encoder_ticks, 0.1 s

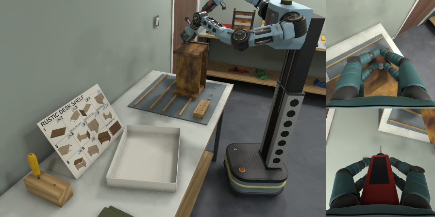R joints 100 106 -76 128 80 -67 -62, 457 -438 515, 74 -6 -67, 8 100 0, 35, tips 19 -27 129, 19 24 129, -19 25 130, -19 -24 130. L joints 69 -3 -56 61 56 -68 89, 610 -141 377, 35 -53 -77, -80 -60 5, 0, tips 19 5 131, 19 -8 130, -19 -13 130, -19 14 131. Torso joints 869. Base. Camera 711 1585 869, 2 -86 -52, -100 -3 1
3182,3260,1182,3502,2959,1286,1348,35,19,-27,129,19,24,129,-19,25,130,-19,-24,130,2829,2013,1415,2746,2684,1278,3064,0,19,5,131,19,-8,130,-19,-13,130,-19,14,131,869,0,0,2048

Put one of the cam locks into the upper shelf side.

3182,3259,1184,3502,2960,1283,1348,20,19,4,115,20,-21,99,-18,-19,104,-18,20,102,2829,2013,1415,2746,2685,1277,3063,8,19,14,131,19,-14,131,-19,-15,130,-19,15,131,869,0,0,2048
